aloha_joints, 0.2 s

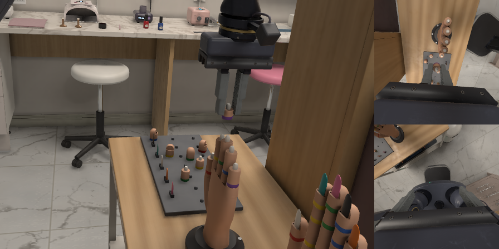R joints -39 15 22 77 -16 106 59, 287 -2 443, 0 0 -100, 0 -100 0, 110. L joints 8 29 2 73 -22 77 -67, 527 331 236, 0 0 -100, -91 -41 0, 18. Torso joints 507. Camera 552 -333 493, -12 90 -41, 98 18 9
[0.135, 0.503, 0.041, 1.268, -0.380, 1.350, -1.162, 0.16, -0.673, 0.270, 0.388, 1.352, -0.279, 1.843, 1.031, 1.00, 0.507]

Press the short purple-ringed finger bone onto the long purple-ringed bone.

[0.038, 0.530, 0.058, 1.243, -0.387, 1.381, -1.056, 0.00, -0.673, 0.270, 0.388, 1.352, -0.278, 1.843, 1.031, 1.00, 0.507]
